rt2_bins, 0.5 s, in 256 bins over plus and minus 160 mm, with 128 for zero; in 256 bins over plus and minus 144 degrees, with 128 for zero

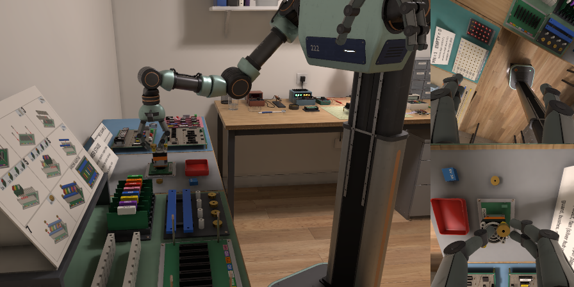R 574 -363 111, 0 0 -100, 94 -34 0, 25, tips 0 -22 146, 12 21 147, -12 20 146. L 411 362 495, 0 0 -100, 0 -100 0, 126, tips 0 75 145, 12 -74 147, -12 -74 147. Base. Camera 948 782 526, -45 -83 -33, -88 48 0

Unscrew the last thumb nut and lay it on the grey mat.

0 130 129 128 128 128 74 204 128 128 128 128 128 128 128 128 128 128 128 128 128 128 128 0 128 128 128 128 128 128 128 128 128 128 128 128
